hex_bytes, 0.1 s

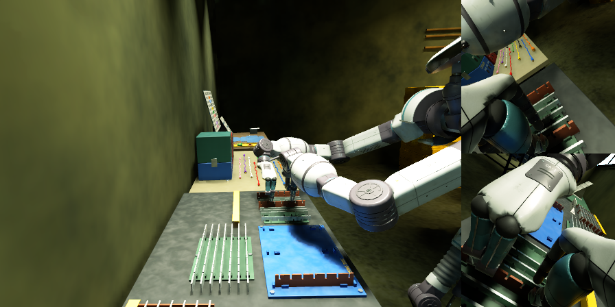R 172 500 1353, -1 100 -8, -2 -8 -100, 1, tips 21 43 154, 24 73 155, 8 54 93. L 273 498 1352, 1 100 7, -4 7 -100, 0, tips 22 -43 153, 24 -73 155, 9 -54 93. Base. Camera 558, -1 20 98, 100 4 0

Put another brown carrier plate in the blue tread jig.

7FC7FA857800800800FE780080080080080080080080080080280984E800800800FFF800800800800800800800800800800800800
